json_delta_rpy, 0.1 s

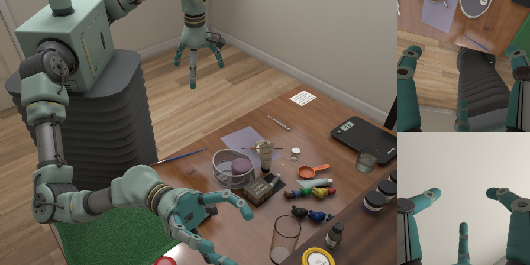R 587 -672 393, 78 -57 24, -11 26 96, 86, tips 0 -51 147, 44 25 146, -44 25 146. L 448 -64 334, 0 0 -100, 0 -100 0, 142, tips 0 82 147, 71 -41 147, -71 -41 147. Camera 599 -945 862, -13 74 -66, 99 14 -4

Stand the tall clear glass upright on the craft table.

{"right": {"position": {"x": 4.9, "y": 5.8, "z": -22.4}, "rotation": {"roll": 4.2, "pitch": 2.3, "yaw": -1.4}}}
